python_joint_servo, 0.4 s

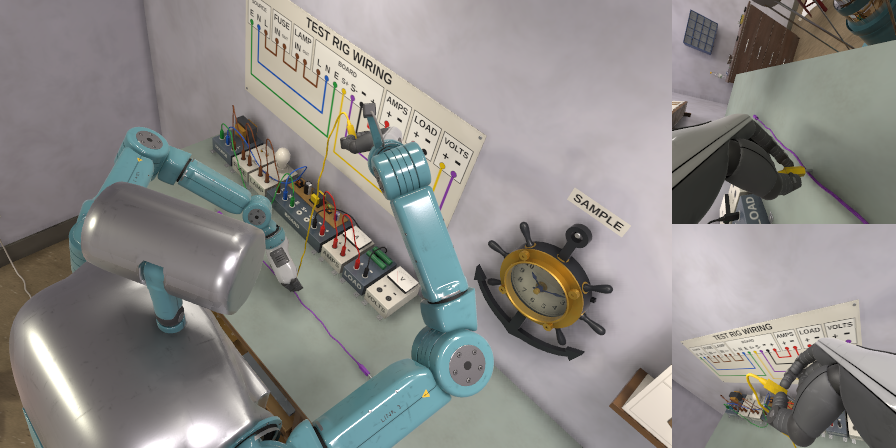R joints 108 12 -51 89 74 -77 105, 489 101 553, -10 87 -49, 98 1 -18, 1, tips 18 34 106, 19 56 108, 7 45 64. L joints 87 55 -108 104 106 -31 -82, 467 182 41, 40 -6 -92, 26 96 5, 2, tips 15 -34 125, 16 -58 126, 6 -44 74. Torso joints 297. Base. Camera -79 -393 1136, 52 44 -73, 75 -65 13
right.servo_j([1.887, 0.205, -0.884, 1.554, 1.299, -1.343, 1.827])
right.gripper.move(0.001)
right.move_thumb(0.018, 0.034, 0.106)
right.move_index(0.019, 0.056, 0.108)
right.move_middle(0.007, 0.045, 0.064)
left.servo_j([1.523, 0.968, -1.891, 1.822, 1.856, -0.541, -1.430])
left.gripper.move(0.002)
left.move_thumb(0.015, -0.034, 0.125)
left.move_index(0.016, -0.058, 0.126)
left.move_middle(0.006, -0.044, 0.074)
torso.move(0.297)
base.move(0.000, 0.000, 0.000)

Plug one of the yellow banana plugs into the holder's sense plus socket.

right.gripper.move(0.000)
right.move_thumb(0.018, 0.037, 0.105)
right.move_index(0.019, 0.053, 0.106)
left.servo_j([1.517, 0.964, -1.879, 1.810, 1.879, -0.559, -1.462])
left.gripper.move(0.000)
left.move_thumb(0.016, -0.049, 0.120)
left.move_index(0.018, -0.041, 0.121)
left.move_middle(0.006, -0.044, 0.071)
